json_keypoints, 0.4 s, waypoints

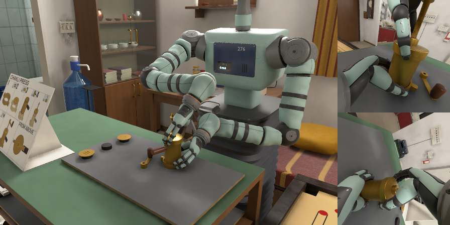R 488 2 113, 6 -40 -91, 99 13 1, 64, tips 13 1 105, 20 78 105, 5 78 105. L 484 4 29, 66 -55 -51, -64 -77 -1, 60, tips 13 0 106, 21 -71 106, 6 -76 106. Base. Camera 1152 537 494, -73 -61 -32, -64 77 -1
{"right": {"points": [481.0, 49.6, 222.8, 446.5, -4.1, 112.8, 530.1, 7.2, 113.4], "thumb": [12.6, 1.3, 105.0], "index": [20.4, 78.1, 104.9], "middle": [5.1, 78.4, 105.3]}, "left": {"points": [405.0, 69.6, 90.6, 458.7, -26.7, 28.7, 510.0, 34.7, 29.4], "thumb": [13.3, -0.5, 105.8], "index": [20.6, -70.6, 105.9], "middle": [5.9, -75.6, 106.1]}, "base": [0.0, 0.0, 0.000]}

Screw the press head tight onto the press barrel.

{"right": {"points": [446.8, 25.4, 222.3, 463.3, -37.9, 112.1, 511.9, 37.7, 112.6], "thumb": [12.5, -0.3, 104.9], "index": [20.4, 82.7, 105.0], "middle": [5.1, 81.4, 105.3]}, "left": {"points": [405.8, 69.9, 89.3, 463.9, -21.0, 27.4, 505.5, 29.0, 27.2], "thumb": [18.7, -33.5, 103.7], "index": [16.0, -57.0, 104.6], "middle": [7.2, -57.2, 103.4]}, "base": [0.0, -0.1, 0.000]}
